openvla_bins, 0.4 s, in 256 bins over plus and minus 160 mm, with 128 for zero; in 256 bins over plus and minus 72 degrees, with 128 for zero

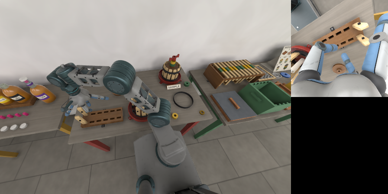R -369 66 637, 1 59 81, -48 -71 52, 23, tips 0 -21 157, 124 0 139, 0 21 158, -124 0 138. Base. Head -12 54. Camera 761, 0 -59 -81

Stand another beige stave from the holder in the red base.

63 160 129 127 143 149 36 128 128 128 128 128 127 128 128 128 128 128 128 128 128 128 128 128
